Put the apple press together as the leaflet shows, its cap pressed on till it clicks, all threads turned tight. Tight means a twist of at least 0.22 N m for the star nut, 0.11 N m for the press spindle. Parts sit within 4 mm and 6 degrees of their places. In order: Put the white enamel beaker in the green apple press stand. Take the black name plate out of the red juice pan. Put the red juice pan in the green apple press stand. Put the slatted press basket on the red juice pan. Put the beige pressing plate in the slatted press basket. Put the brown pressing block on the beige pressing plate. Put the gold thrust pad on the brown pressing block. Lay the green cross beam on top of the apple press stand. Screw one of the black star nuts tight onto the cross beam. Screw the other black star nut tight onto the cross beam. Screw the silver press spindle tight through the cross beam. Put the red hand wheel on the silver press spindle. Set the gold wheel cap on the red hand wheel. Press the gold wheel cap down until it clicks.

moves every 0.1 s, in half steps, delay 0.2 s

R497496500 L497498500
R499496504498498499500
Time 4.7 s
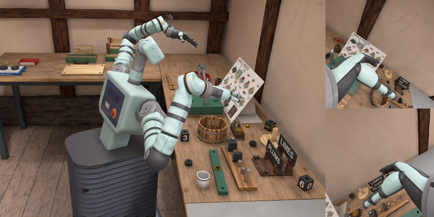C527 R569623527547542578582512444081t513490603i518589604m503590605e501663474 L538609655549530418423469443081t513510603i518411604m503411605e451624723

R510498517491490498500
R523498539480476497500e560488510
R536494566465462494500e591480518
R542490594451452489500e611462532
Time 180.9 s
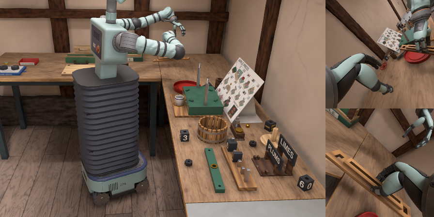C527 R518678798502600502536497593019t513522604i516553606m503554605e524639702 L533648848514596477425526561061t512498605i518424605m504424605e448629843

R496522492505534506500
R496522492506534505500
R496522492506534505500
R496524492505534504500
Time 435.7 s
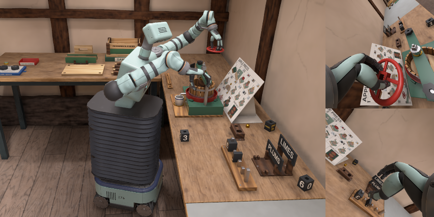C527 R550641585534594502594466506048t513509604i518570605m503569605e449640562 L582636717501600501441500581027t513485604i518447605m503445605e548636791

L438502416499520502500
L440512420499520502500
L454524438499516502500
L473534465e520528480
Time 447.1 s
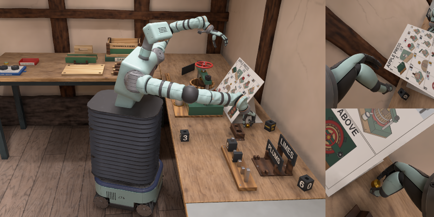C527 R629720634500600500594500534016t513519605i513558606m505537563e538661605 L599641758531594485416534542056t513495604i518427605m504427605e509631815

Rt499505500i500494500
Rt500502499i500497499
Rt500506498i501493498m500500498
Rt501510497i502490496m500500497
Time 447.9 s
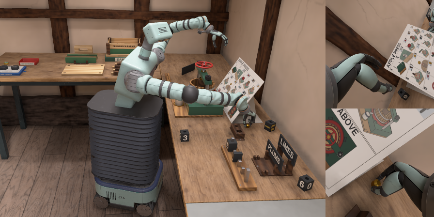C527 R629720634500600500594500534009t513523604i513552605m505537560e538661605 L599641758531594485416534542056t513495604i518427605m504427605e509631815

Rt501508498i501493498m500500497
Rt501505499i501495499
R496492499m500500498
R496474499t500505499
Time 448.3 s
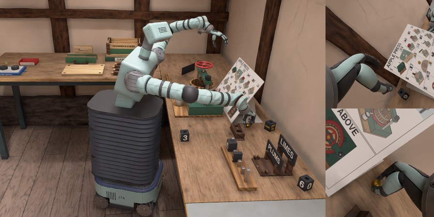C527 R629720634500600500594500534009t513523604i513553605m505537556e538661605 L599641758531594485416534542056t513495604i518427605m504427605e509631815

R496452499
R494426501
R494406501
R494394501e498448506
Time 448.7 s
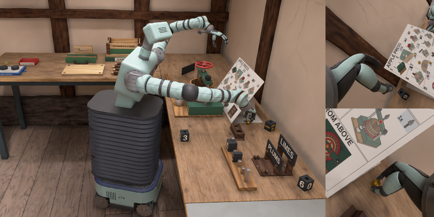C527 R629710634500600500594500534009t513523604i513553605m505537555e537656604 L599641758531594485416534542056t513495604i518427605m504427605e509631815

R493390502500498500500e500450510
R491390506t500506499i501493498e498454513
R488392506500498500500t500507498i501492498e498454516
R487390508500496500500t500509498i501491497m500501499e496454522
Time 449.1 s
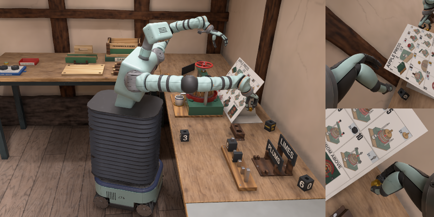C527 R628687635500600500594500535009t513523604i513553605m505537555e536644604 L599641758531594485416534542056t513495604i518427605m504427605e509631815

R483392512500494500500t500510497i501490497m500501498
R479394514500494500500t500511498i501489497
R474396518500494500500t501511497i502489497
R469400525500490500500t500511497m500500499
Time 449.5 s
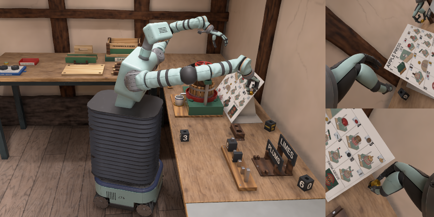C527 R626667637500600500592500538009t513523604i513552605m505538554e535635607 L599641758531594485416534542056t513495604i518427605m504427605e509631815

R466402529500488500500
R458408536500486500500
R449416545500484500500
R441430553500480500500e484464511
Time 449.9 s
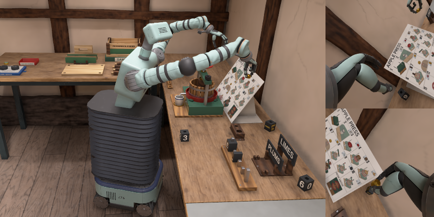C527 R618643644500600500588500547009t513524604i513552606m505538553e532624612 L599641758531594485416534542056t513495604i518427605m504427605e509632815

R432446562502478501500e482466501
R426464567502476501500
R423480570500474500500
R422492572502472501500
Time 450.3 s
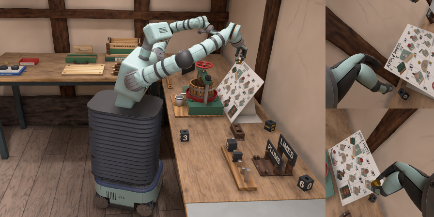C527 R604631658500600500580500561009t513524604i513552606m505538553e527616611 L599641759531594485416534542056t513495604i518427605m504427605e509632815

R422498572502472501500
R422502574500472503500
R422504574500472503500e496494505
R422508574502472501500e498494506
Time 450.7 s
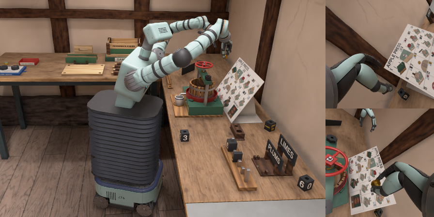C527 R590630672501600499567500574009t513524604i513552606m505538553e525615609 L599641758531594485416534542056t513495604i518427605m504427605e509632815

R422514572502472501500e503498510
R428528566502474501500
R437540558502478501500
R460546537502486501500
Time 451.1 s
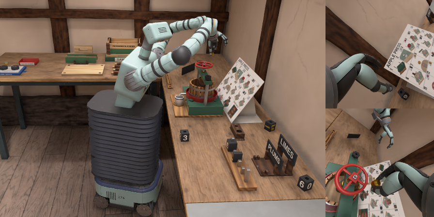C527 R573633688500600499550501586009t513524604i513552606m505538553e524612610 L599641759531594485416534542056t513495604i518427605m504427605e509632815

R481544516502494501500
R493526502t501509498i501490497
R497506498t501505499i500494498
Rt501504499i500495498m500500501
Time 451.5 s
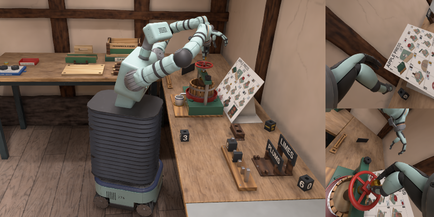C527 R566643696500600500543500590009t513524604i513552606m505538553e527616610 L599641758531594485416534542056t513495604i518427605m504427605e509632815

Rm500499502
R496498499
R497506498501500498500i501495499m500499502
R498514496
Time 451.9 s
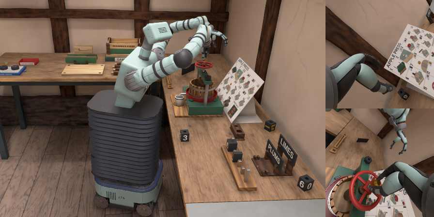C527 R566643696500600500543500590009t514523604i513552605m505537554e527616610 L599641759531594485416534542056t513495604i518427605m504427605e509632815

R500516497500500497500
R498516499
hold
R497500498
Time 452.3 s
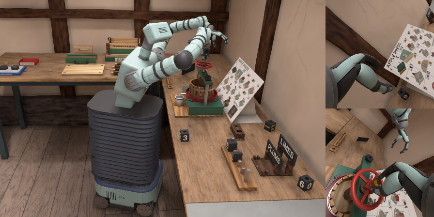C527 R566647695501600500543500591009t514523604i513553605m505537555e527618609 L599641758531594485416534542056t513495604i518427605m504427605e509632815

hold
hold
R496502499
R496506499
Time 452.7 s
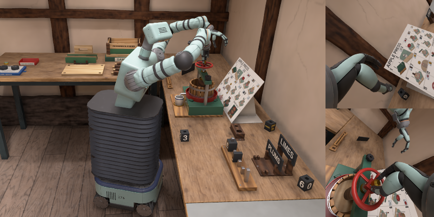C527 R566647695501600500543500591009t514523604i513553605m505537555e527618608 L599641758531594485416534542056t513495604i518427605m504427605e509632815

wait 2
R498498499t500504499
R498496499t500501500i500498500
Rt500499500i500501500
R497496498t500499500i500502500
